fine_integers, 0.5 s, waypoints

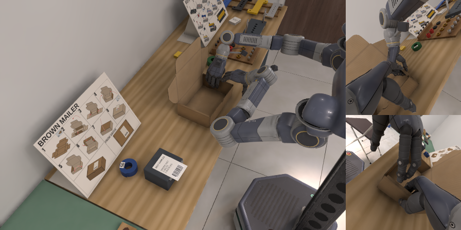R 574 -112 40, 0 0 -100, -14 99 0, 3, tips 16 40 122, 21 58 125, 4 58 124, -12 57 122, -27 56 108. L 468 -95 95, 21 -6 -98, -93 28 -22, 96, tips 15 12 123, 21 -106 124, 4 -106 125, -13 -107 122, -28 -105 102. Base. Camera 66 928 1063, 41 -54 -74, -80 -59 -2
57404,-11240,4004,2183,-31323,-19,348,1576,3960,12240,2102,5801,12458,449,5814,12385,-1221,5658,12163,-2726,5645,10816,46846,-9463,9521,-17858,24123,-2645,9600,1481,1182,12310,2133,-10593,12400,381,-10623,12517,-1272,-10687,12187,-2807,-10455,10211,0,0,0

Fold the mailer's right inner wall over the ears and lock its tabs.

57400,-11209,3974,2159,-31324,14,0,1112,4828,11951,2068,5129,12256,441,5831,12483,-1194,5248,11940,-2709,5832,10913,47026,-8747,7136,-17454,24444,-2797,9585,1487,1206,12364,2127,-10620,12459,386,-10602,12569,-1268,-10688,12189,-2824,-10478,10173,-2,5,0
